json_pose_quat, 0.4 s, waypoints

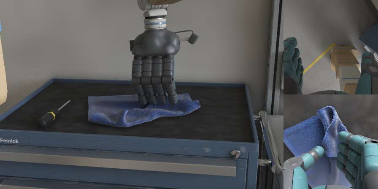R 272 -682 49, -15 3 -99, -58 81 11, 35, tips 0 -31 180, 43 29 184, 14 29 184, -14 29 184, -43 29 184. L 652 241 98, 0 0 -100, 0 -100 0, 156, tips 0 97 180, 43 -93 183, 14 -93 183, -14 -93 183, -43 -93 183. Camera -586 -41 407, 79 -53 -32, -56 -82 -3
{"right": {"position": [0.272, -0.682, 0.049], "rotation": [0.069, 0.309, -0.948, -0.038], "gripper": 0.035, "thumb": [0.000, -0.031, 0.180], "index": [0.043, 0.029, 0.184], "middle": [0.014, 0.029, 0.184], "ring": [-0.014, 0.029, 0.184], "little": [-0.043, 0.029, 0.184]}, "left": {"position": [0.652, 0.241, 0.098], "rotation": [0.001, -1.000, 0.000, 0.001], "gripper": 0.156, "thumb": [0.000, 0.097, 0.180], "index": [0.043, -0.093, 0.183], "middle": [0.014, -0.093, 0.183], "ring": [-0.014, -0.093, 0.183], "little": [-0.043, -0.093, 0.183]}}

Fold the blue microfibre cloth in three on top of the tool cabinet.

{"right": {"position": [0.260, -0.692, 0.105], "rotation": [0.011, 0.312, -0.950, -0.002], "gripper": 0.036, "thumb": [0.000, -0.033, 0.181], "middle": [0.014, 0.030, 0.184], "ring": [-0.014, 0.030, 0.184]}, "left": {"position": [0.652, 0.242, 0.098]}}
